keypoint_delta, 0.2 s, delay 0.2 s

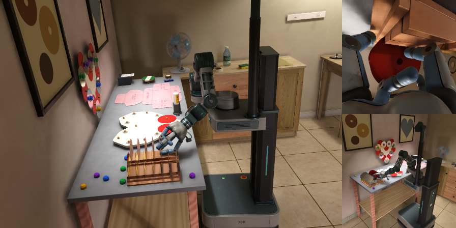R -118 731 1229, -78 50 -37, 3 -56 -83, 130, tips 0 -75 157, 29 0 157, 0 74 157, 24 0 98. Base. Camera 793, -4 41 91, 100 9 0

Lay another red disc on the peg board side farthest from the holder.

R500500500500491487499508512t500508500i499500500m500493501r500500500 B500500500
